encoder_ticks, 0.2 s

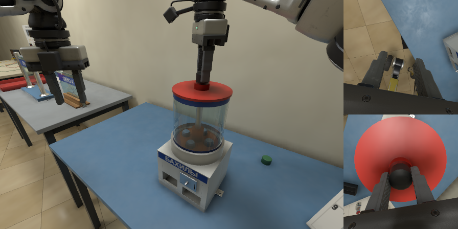R joints 120 11 -95 46 -69 111 -54, 531 -114 382, 0 0 -100, 100 2 0, 32. L joints 127 30 -116 66 -59 98 38, 519 221 332, 0 0 -100, 11 -99 0, 42. Torso joints 301. Base. Head -4 28. Camera 131 -6 483, 88 -6 -47, -7 -100 0
3411,2177,970,2570,1262,3310,1435,32,3498,2387,727,2803,1381,3163,2479,42,301,0,0,2048,2003,2366

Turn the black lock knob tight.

3418,2176,952,2571,1277,3303,1728,22,3498,2386,727,2803,1381,3163,2478,42,301,0,0,2048,2003,2366
